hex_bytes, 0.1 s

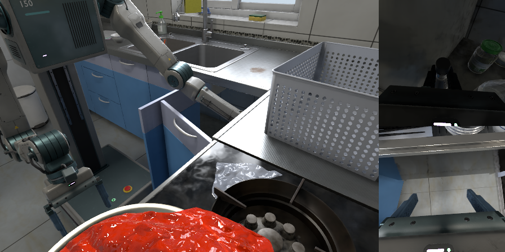R -290 530 372, 30 90 -32, -64 -5 -76, 110. L 406 640 770, 86 48 -17, -20 1 -98, 22. Camera 1222, -2 56 83, 100 4 0

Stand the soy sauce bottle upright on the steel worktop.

8008008008008008000007DA7F57AD87B87C7F0FFF
